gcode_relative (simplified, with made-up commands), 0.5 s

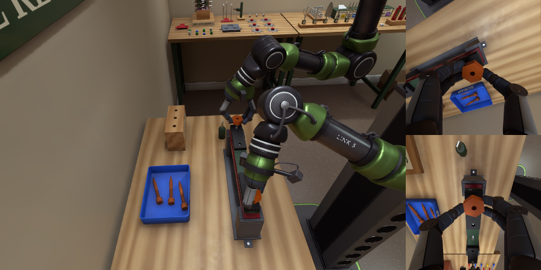R 407 -126 194, 0 0 -100, -99 -12 0, 27, tips 0 -22 144, 12 23 146, -12 22 146. L 403 163 193, -1 0 -100, 48 87 0, 27, tips 0 22 144, 12 -23 146, -12 -23 146. Base. Camera 513 455 684, 2 -72 -69, -100 1 -3

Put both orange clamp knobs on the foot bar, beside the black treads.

T1 G91 G1 X0.7 Y-0.4 Z-0.1 A0.0 B-0.2 C0.5 S12.5
T1 M100 (thumb) 0.0 -1.1 0.0
T1 M100 (index) 0.0 1.0 0.0
T2 G91 G1 X-0.3 Y0.0 Z0.2 A0.0 B-0.3 C0.0 S12.5
